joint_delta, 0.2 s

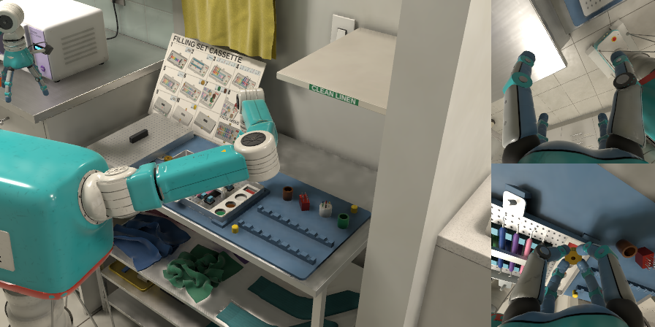R joints 86 84 -75 93 -79 87 -23, 496 -428 835, 0 0 -100, -63 -78 0, 19, tips 0 -16 123, 16 0 123, 0 17 123, -17 0 123. L joints 100 69 -50 106 -65 114 -22, 410 249 1011, 0 0 -100, 0 -100 0, 126, tips 0 73 123, 73 0 123, 0 -73 123, -73 0 123. Torso joints 267. Base. Camera -861 -922 1789, 78 29 -55, 35 -94 0

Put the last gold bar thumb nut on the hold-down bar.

R493510511533500500293485t500512494i484500492m500482491r516500492 L499500500501500499500500
